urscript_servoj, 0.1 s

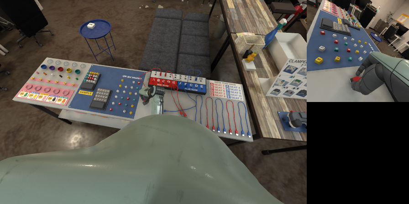R joints -11 6 92 25 -75 -41, 536 189 21, -9 1 -100, 62 79 -5, 11, tips 19 35 149, 20 78 150, 8 53 87, -13 48 78. Torso joints 660. Base. Camera 93 14 891, 45 11 -88, 23 -97 0
servoj([-0.1888, 0.1067, 1.6053, 0.4415, -1.3043, -0.7180])
rq_move(230)
set_thumb([0.019, 0.035, 0.149])
set_index([0.020, 0.078, 0.150])
set_middle([0.008, 0.053, 0.087])
set_ring([-0.013, 0.048, 0.078])
set_torso([0.660])
set_base([0.000, 0.000, 0.0000])

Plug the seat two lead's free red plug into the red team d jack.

servoj([-0.1889, 0.1094, 1.6134, 0.4403, -1.3140, -0.7131])
rq_move(232)
set_middle([0.008, 0.052, 0.089])
set_ring([-0.013, 0.048, 0.079])
set_base([0.000, 0.000, -0.0002])
